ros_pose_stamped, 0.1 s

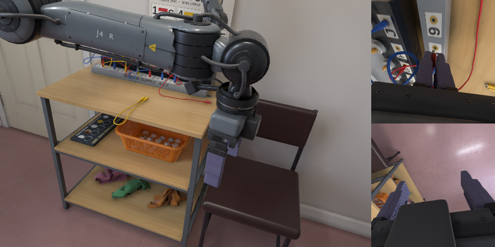R 524 -105 233, 0 0 -100, 0 -100 0, 94. L 150 574 109, -30 33 -89, -10 -94 -32, 10. Base. Camera 617 -513 564, -34 78 -52, 89 45 9
right_pose: {position: {x: 0.5239, y: -0.1052, z: 0.2329}, orientation: {x: 1.000, y: 0.000, z: 0.000, w: 0.001}}
right_gripper: {position: 0.0940}
left_pose: {position: {x: 0.1503, y: 0.5744, z: 0.1088}, orientation: {x: -0.972, y: 0.025, z: 0.160, w: 0.168}}
left_gripper: {position: 0.0100}
base: {forward: 0.0000, left: 0.0000, turn_left: 0.000}

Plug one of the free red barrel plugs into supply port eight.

left_pose: {position: {x: 0.1426, y: 0.5808, z: 0.1065}, orientation: {x: -0.955, y: 0.143, z: 0.230, w: 0.120}}
left_gripper: {position: 0.0003}
